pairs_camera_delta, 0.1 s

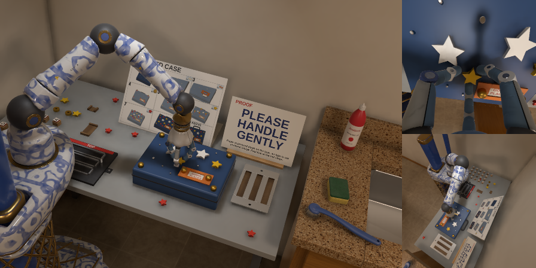R -82 91 1646, -9 77 63, 77 46 -45, 35, tips 0 -25 147, 22 12 147, -23 13 147. Base. Camera 1215, 9 -77 -63

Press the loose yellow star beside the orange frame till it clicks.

position x=+0 y=+0 z=+0 grip=+3 thumb thumb_x=+0 thumb_y=-3 thumb_z=+0 index index_x=+2 index_y=+1 index_z=+0 middle middle_x=-1 middle_y=+0 middle_z=+0 | base forward=+0 left=+0 turn_left=+0.0
